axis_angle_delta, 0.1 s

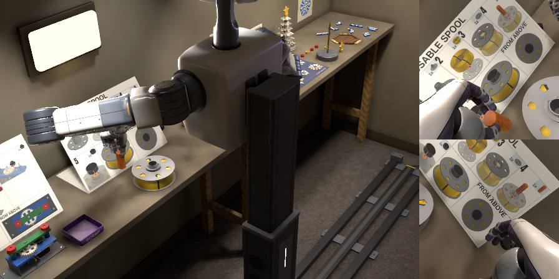R 458 -206 127, 0 0 -100, 93 36 0, 66, tips 15 7 125, 24 87 125, 6 87 125, -10 40 66, -21 39 60. L 455 107 152, 0 0 -100, -94 33 0, 21, tips 15 -29 124, 24 -64 125, 6 -66 125, -10 -43 56, -22 -42 51. Base. Camera -823 1100 1199, 55 -64 -54, -77 -63 -4

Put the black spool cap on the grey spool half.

right position: 4.0 -3.9 -0.8; rotation: 0.00 0.00 1.00 4.0; gripper: 6.6; thumb: 0.0 0.0 0.0; index: 0.0 0.0 0.0; middle: 0.0 0.0 0.0; ring: 0.0 0.0 0.0; little: 0.0 0.0 0.0
left position: -2.5 -4.8 0.0; rotation: -0.21 0.86 -0.46 0.1; gripper: 0.6; thumb: 0.1 -0.9 -0.2; index: -0.1 0.4 -0.1; middle: 0.0 0.6 -0.2; ring: 0.0 0.0 0.0; little: 0.1 0.1 0.1
base: 0.0 0.0 0.0
